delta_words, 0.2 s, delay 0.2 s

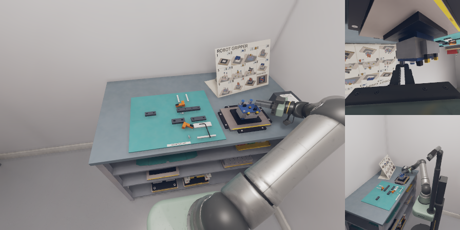R 465 554 577, -75 31 59, -62 -1 -78, 9. Base. Head -9 49. Camera 660, 0 75 66, 100 0 0

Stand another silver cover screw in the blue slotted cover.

R down 7 close 9 B500500500 E499500
